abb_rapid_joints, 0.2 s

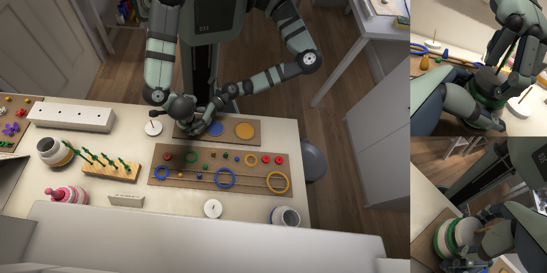R joints 130 -10 -19 96 -64 -59 -118, 392 -162 842, 0 1 -100, -92 38 0, 47, tips 13 7 105, 20 68 105, 6 67 105, -9 36 47. L joints 72 20 61 110 -28 30 -36, 393 -162 801, -16 -94 -31, -99 17 -1, 81, tips 13 7 104, 18 -87 105, 4 -86 105, -10 -85 102. Torso joints 622. Base. Camera 820 -210 1478, -45 13 -88, 23 97 2
T_ROB_R: MoveAbsJ [129.6,-10.0,-18.5,96.5,-64.4,-59.2,-118.4], vmax, fine, tool0;
T_ROB_R: g_MoveTo 47.2;
T_ROB_R: Set_thumb [13.2,7.5,104.5];
T_ROB_R: Set_index [20.0,67.7,105.3];
T_ROB_R: Set_middle [5.5,66.9,105.5];
T_ROB_R: Set_ring [-8.6,36.1,46.8];
T_ROB_L: MoveAbsJ [71.9,20.0,60.6,110.5,-28.1,29.8,-35.9], vmax, fine, tool0;
T_ROB_L: g_MoveTo 80.6;
T_ROB_L: Set_thumb [12.8,7.5,104.2];
T_ROB_L: Set_index [17.7,-86.8,105.0];
T_ROB_L: Set_middle [3.7,-85.9,105.4];
T_ROB_L: Set_ring [-10.1,-85.1,102.1];
Set_torso [621.7];
Set_base [0.0,0.0,0.0];

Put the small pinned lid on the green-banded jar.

T_ROB_R: MoveAbsJ [129.5,-10.1,-18.6,96.5,-64.3,-59.0,-118.6], vmax, fine, tool0;
T_ROB_R: g_MoveTo 32.4;
T_ROB_R: Set_thumb [14.5,26.5,102.5];
T_ROB_R: Set_index [19.0,57.3,104.2];
T_ROB_R: Set_middle [5.3,58.5,103.2];
T_ROB_R: Set_ring [-8.6,36.2,46.7];
T_ROB_L: MoveAbsJ [71.9,20.1,60.6,110.5,-28.0,29.8,-35.9], vmax, fine, tool0;
T_ROB_L: g_MoveTo 74.3;
T_ROB_L: Set_thumb [12.8,5.5,104.2];
T_ROB_L: Set_index [17.7,-83.7,105.7];
T_ROB_L: Set_middle [3.7,-80.9,105.4];
T_ROB_L: Set_ring [-10.1,-80.0,102.1];
Set_base [0.1,-0.2,0.0];
